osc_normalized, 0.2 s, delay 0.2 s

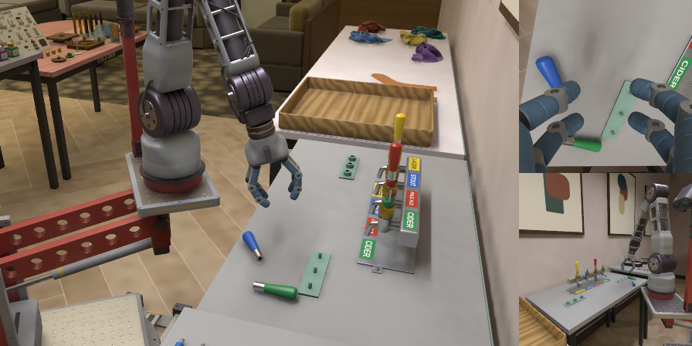R 501 -302 139, 24 -11 -96, 94 -21 26, 46, tips 18 -31 146, 18 31 147, -18 31 146, -18 -31 146. Base. Camera 130 -1254 700, 29 85 -45, 95 -31 2

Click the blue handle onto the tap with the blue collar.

[-0.113, -0.009, -0.172, 0.060, 0.113, 0.093, 0.26, 0.000, 0.000, 0.000, 0.000, 0.000, 0.000, 0.000, 0.000, 0.000, 0.000, 0.000, 0.000, 0.000, 0.000, 0.000]
